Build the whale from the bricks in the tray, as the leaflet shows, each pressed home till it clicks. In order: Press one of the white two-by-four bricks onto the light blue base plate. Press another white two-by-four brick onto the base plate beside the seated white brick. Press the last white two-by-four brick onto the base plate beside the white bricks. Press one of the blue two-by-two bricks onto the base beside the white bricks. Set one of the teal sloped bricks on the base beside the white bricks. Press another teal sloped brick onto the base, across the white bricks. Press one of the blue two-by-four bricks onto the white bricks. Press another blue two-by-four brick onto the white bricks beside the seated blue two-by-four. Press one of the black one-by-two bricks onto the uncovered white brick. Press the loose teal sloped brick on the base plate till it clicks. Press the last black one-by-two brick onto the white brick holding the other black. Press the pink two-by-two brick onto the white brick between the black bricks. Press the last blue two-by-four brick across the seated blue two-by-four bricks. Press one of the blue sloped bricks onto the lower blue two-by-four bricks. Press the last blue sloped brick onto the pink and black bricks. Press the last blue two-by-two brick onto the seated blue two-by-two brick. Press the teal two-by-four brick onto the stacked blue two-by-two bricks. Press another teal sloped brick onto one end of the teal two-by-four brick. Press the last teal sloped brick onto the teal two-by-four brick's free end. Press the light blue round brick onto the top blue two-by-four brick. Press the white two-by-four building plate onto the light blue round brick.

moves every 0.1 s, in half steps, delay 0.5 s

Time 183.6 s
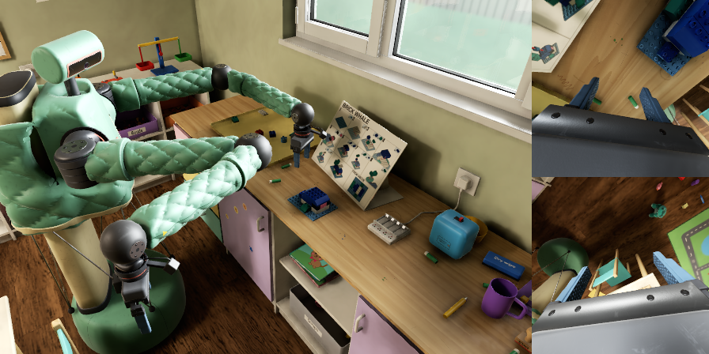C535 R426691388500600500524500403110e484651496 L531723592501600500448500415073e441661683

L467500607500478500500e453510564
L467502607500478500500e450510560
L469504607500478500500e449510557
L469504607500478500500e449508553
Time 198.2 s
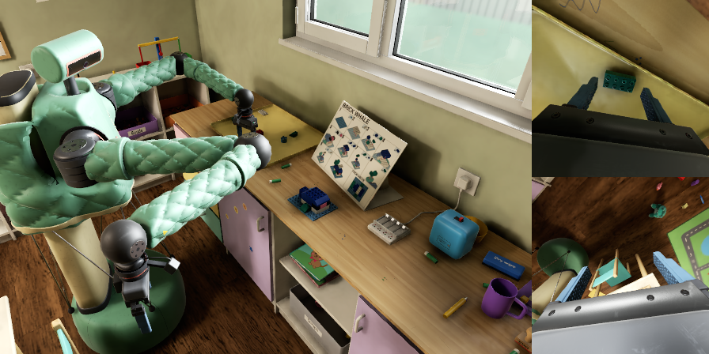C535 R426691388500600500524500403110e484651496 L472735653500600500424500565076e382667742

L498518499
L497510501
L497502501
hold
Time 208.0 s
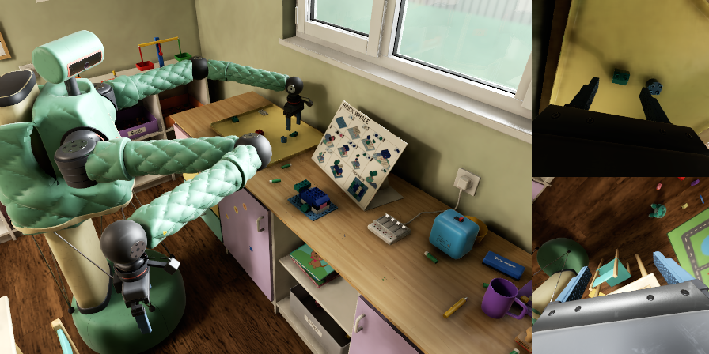C535 R426691388500600500524500403110e484652495 L530734685500600500436500423073e409666724

L497528501
L497526501
L499520502
L498518499
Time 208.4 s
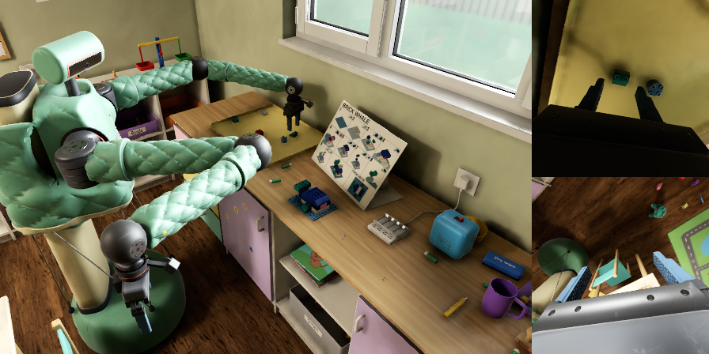C535 R426691388500600500524500403110e484651496 L530737685500600500436500423044e409667724

L498510499
hold
hold
hold
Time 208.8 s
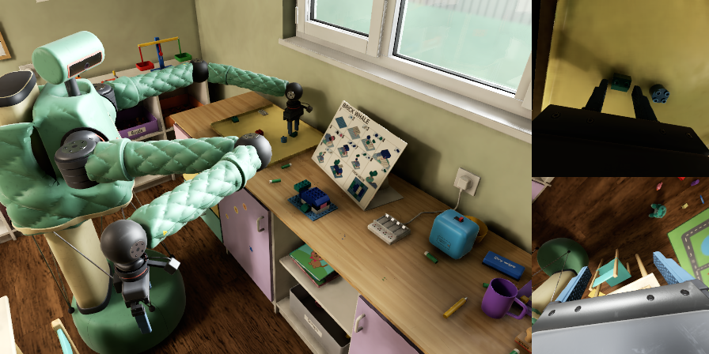C535 R426691388500600500524500403110e484651495 L530743685500600500435500424044e409670723

L497496501500500500460
L497496501500500500460
L497496501500500500460
L497498501500500500490
L497484501500500500490
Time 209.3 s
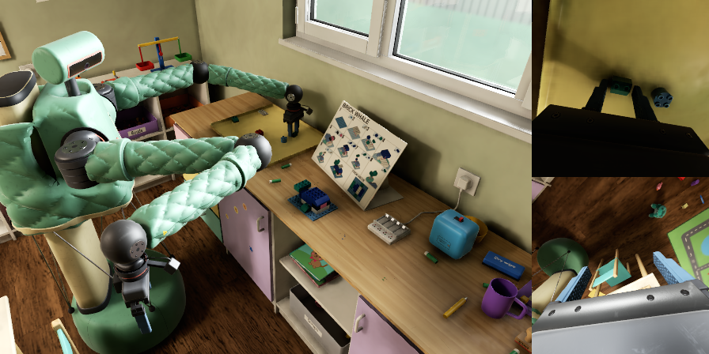C535 R426691388500600500524500403110e484651495 L530744685500600500435500424044e409671723

L497458501500498500490
L498438490500506500500e512476490
L497432470500520500500e520474483
L497436447500532500500e524478478
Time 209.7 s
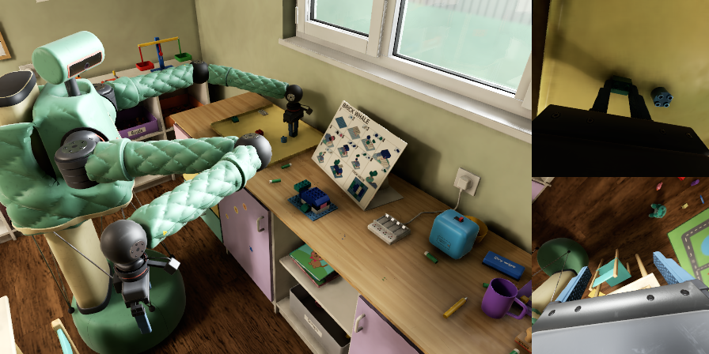C535 R426691388500600500524500403110e484651495 L530744685500600500435500424031e409671723

L497450429500536500500e532486471
L495464420500536500500e537496467
L498464414500536500500e537490465
L495472411499536502500e539496461
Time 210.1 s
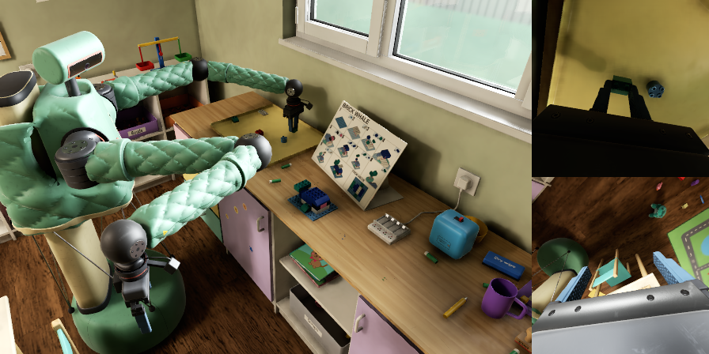C535 R426691388500600500524500403110e484651495 L530733682500600500431500428031e409666723

L493478410499536502500e541504458
L495478411498536499500e538498459
L495480411498536499500
L495482411500536500500
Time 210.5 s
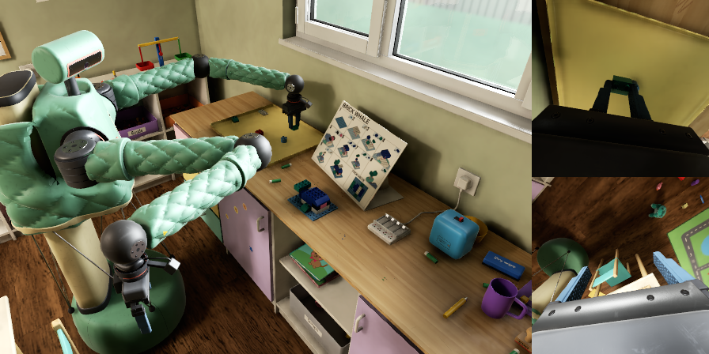C535 R426691388500600500524500403110e484651496 L530724665500600501414501449031e414661719

L495484411500536500500
L494486408500536500500e542500447
L494488408498536499500e543502445
L495488411498536499500e541502444
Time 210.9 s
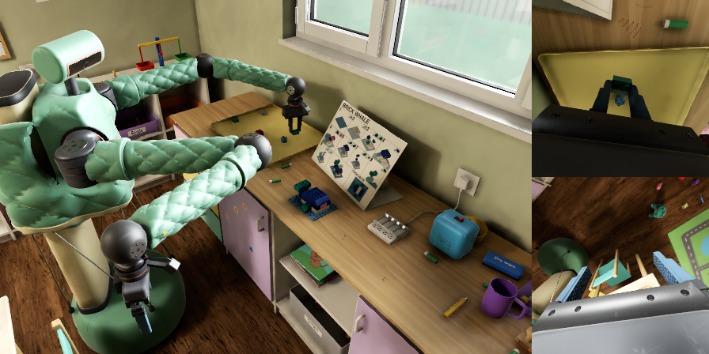C535 R426691388500600500524500403110e484651496 L529720645500600500403500475031e421660712

L494492412500536500500
L495492411500536500500
L495492406500536500500
L496494409500536500500e541506431
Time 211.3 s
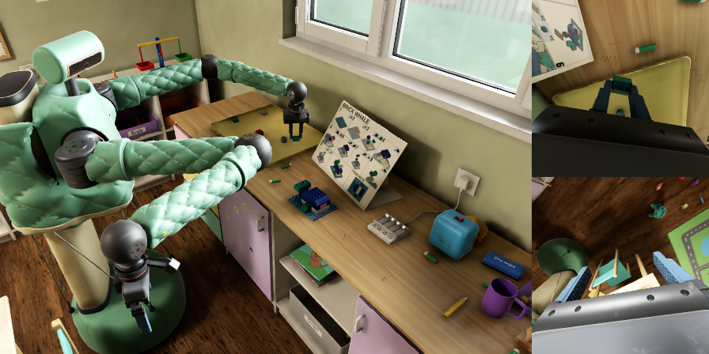C535 R426691388500600500524500403110e484651496 L529718625500600500400500502031e428659703

L495494411498536499500e538504432
L493494410498536499500e537504429
L492498411500536500500
L495500411500536500500
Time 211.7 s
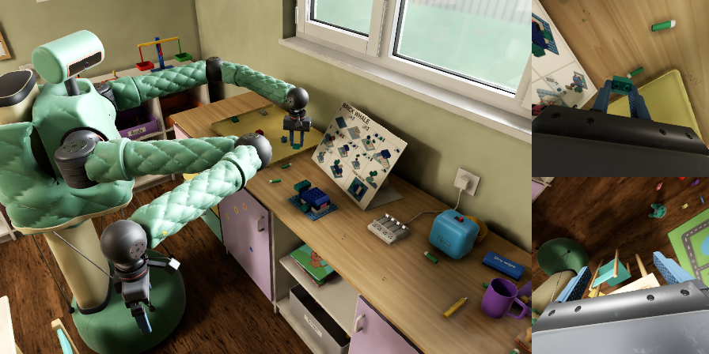C535 R426691388500600500524500403110e484651496 L528717605500600500404500529031e436659692

L496502409498536499500
L495504411498534499500e528514425
L496508413499534497500e527508422
L494514426501532498500
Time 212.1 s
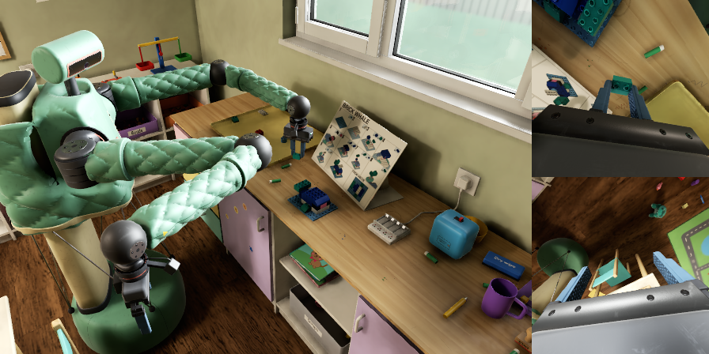C535 R426691388500600500524500403110e484651496 L528716585500600500416499554031e443658679

L495518451500524500500
L497516474498514499500
L497506492498506499500
hold
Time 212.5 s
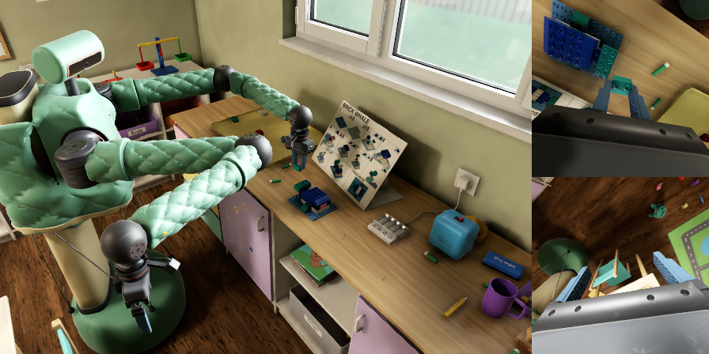C535 R426691388500600500524500403110e484651496 L528718565500600500433500575031e449659664

hold
L497496501
L499498502
L499504502
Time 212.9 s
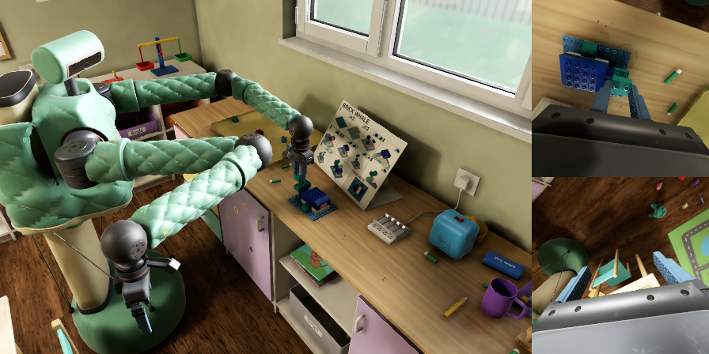C535 R426691388500600500524500403110e484651496 L528722558500600500443500582031e451661659

L499510502500502500500
L499514502
L497516501
L497514501
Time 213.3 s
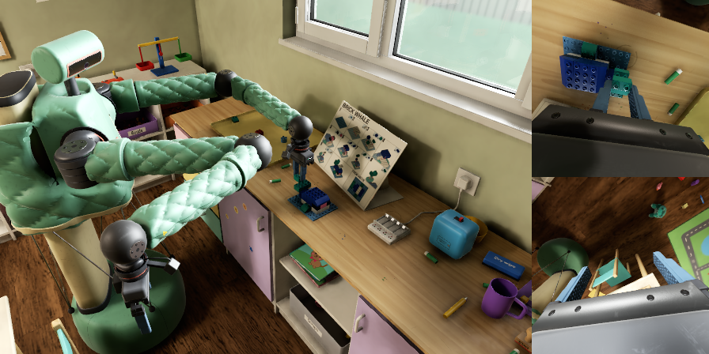C535 R426691388500600500524500403110e484651496 L528722558500600500443500582031e451661659

L498508504
L498506504
L497506501
L497506501
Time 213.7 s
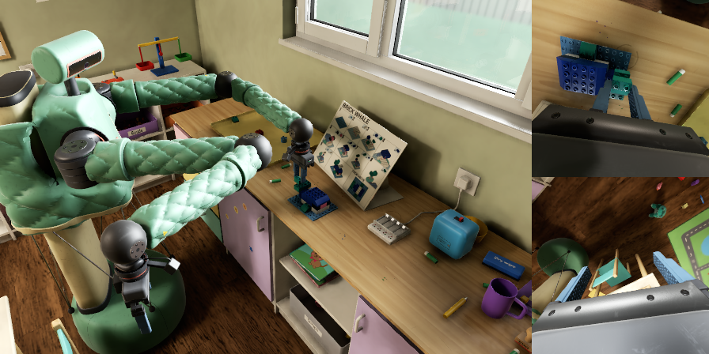C535 R426691388500600500524500403110e484651496 L528726558500600500444500583031e451664659

L497508501
L497510501
L497514501
L497516501
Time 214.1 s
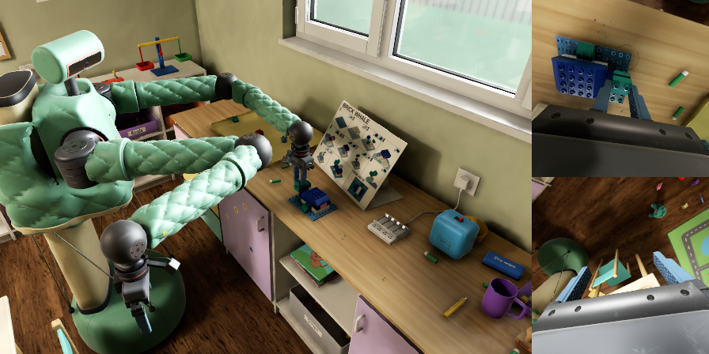C535 R426691388500600500524500403110e484651496 L528728558500600500444500583031e451665659

L497508501
L497502501
L497498501e505498485
Le505500485
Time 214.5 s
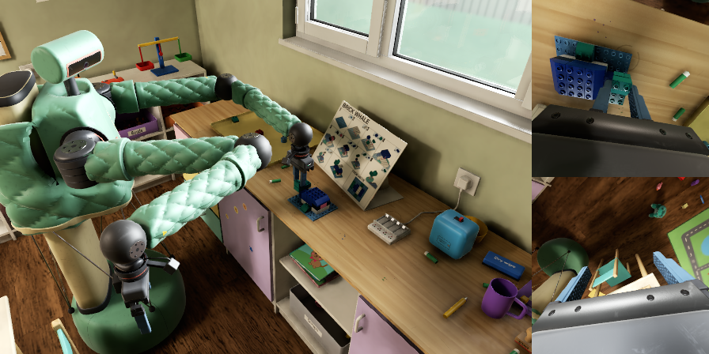C535 R425691388500600500524500403110e484651496 L528729558500600500444500583031e451666658

hold
hold
hold
L497498501500500500513
hold
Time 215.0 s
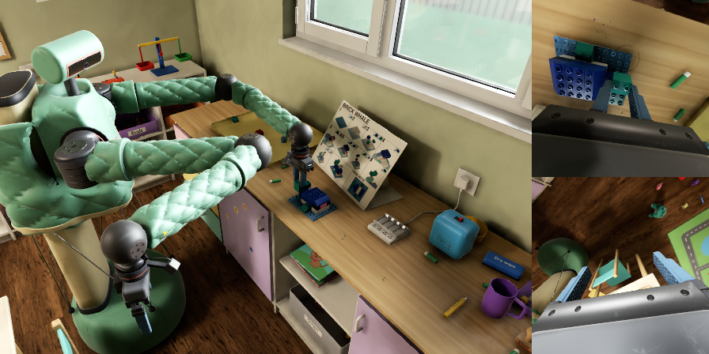C535 R426691388500600500524500403110e484652496 L528729558500600500444500583031e451665658

hold
hold
L497486501
L497468501
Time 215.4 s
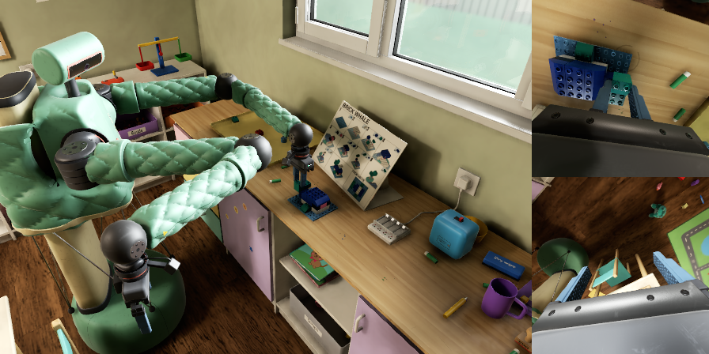C535 R426691388500600500524500403110e484651496 L528729558500600500444500583039e451665658

L491458518500496500500
L480462546500488500500
L468470573500482500500e482492560
L460480590500478500500e474494574
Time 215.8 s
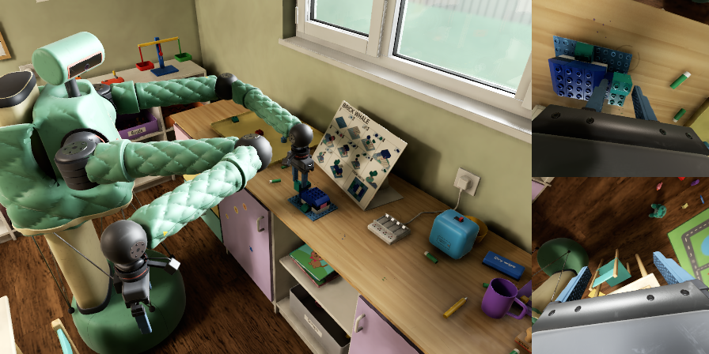C535 R426691388500600500524500403110e484651496 L528729558500600500444500583044e451665658

L458484599500476500500e465498585
L455490600500476500500e462502586
L455492600500476500500e459508582
L458490599500476500500e457504579
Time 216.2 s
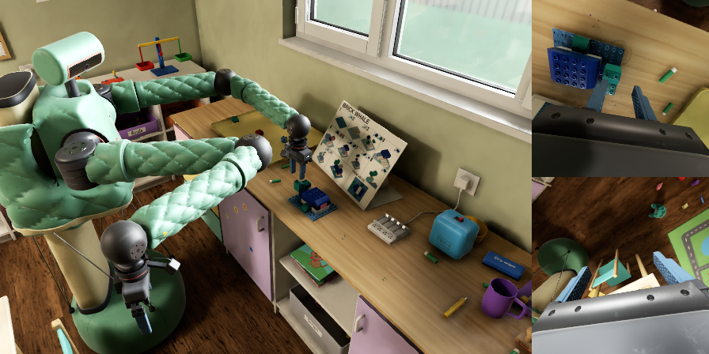C535 R426691388500600500524500403110e484651496 L524722566500600500438500578044e448661668

L455500600501476503500e454510575
L457494601499476502500e450500574
L455496600500476500500
L457496601500474500500
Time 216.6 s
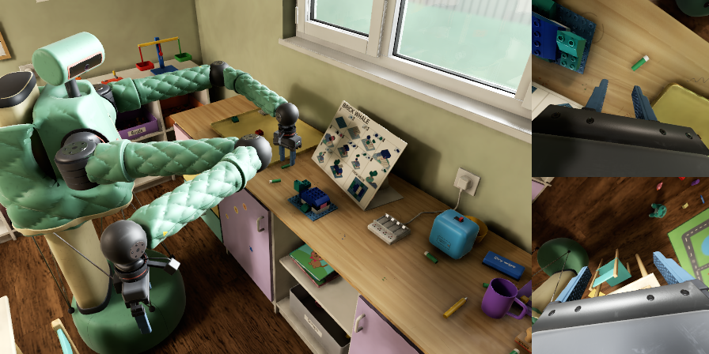C535 R426690388500600500524500403110e484651496 L515719588501600500424501566044e438659689

L456498599499476502500
L456498603499476502500e435506568
L458500599500476500500e436504562
L455500600502476501500e432506560
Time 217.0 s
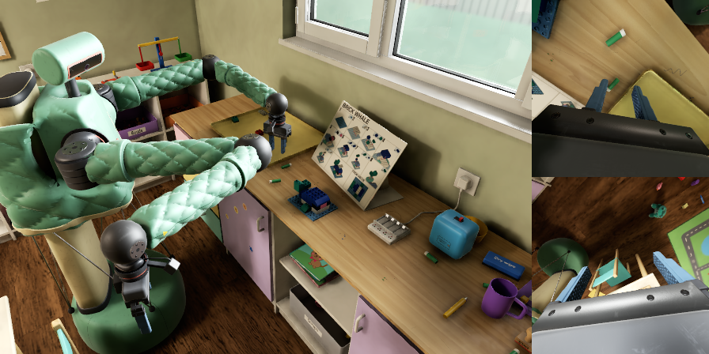C535 R426691388500600500524500403110e484652496 L505719610500600500414500550044e424659708

L454502602502476501500e429508558
L456502603500476500500e426506555
L457500601500476500500
L456502599499476502500
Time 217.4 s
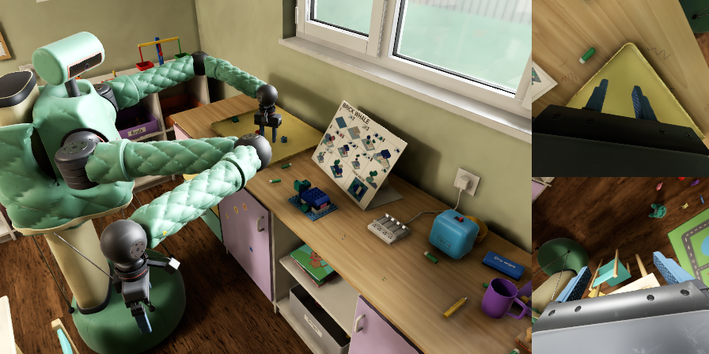C535 R426691388500600500524500403110e484651496 L496719631500600500406501534044e409659724

L456502603500476500500
L454506602500476500500e421506542
L456506599500476500500e424502536
L457506597502476501500e432506529
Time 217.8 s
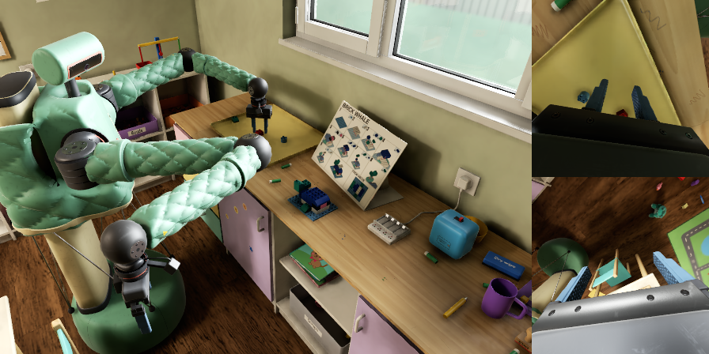C535 R426691388500600500524500403110e484652496 L486720653500600500401500516044e391660737

L455508600502476501500e429512527
L458508599500476500500e428506524
L458510599500476500500
L457508597500476500500
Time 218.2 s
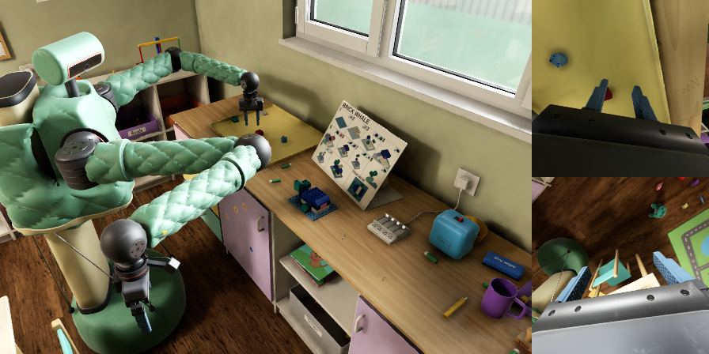C535 R425690388500600500524500403110e484652496 L476721675501600499400501498044e372661747

L455512600500474500500
L458514595502476501500
L458518595502476501500e444506510
L459524591500476500500e447504507
